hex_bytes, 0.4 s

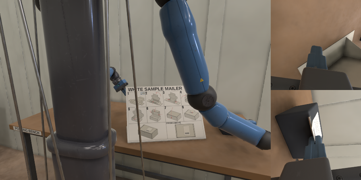R 542 366 775, 19 17 97, 3 -99 16, 0. L -51 299 1112, 58 79 -19, 75 -61 -24, 0. Base. Camera 1296, 0 22 98, 100 1 0

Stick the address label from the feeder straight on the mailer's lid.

807A30742800800800FFF800800800800800800FFF800800800
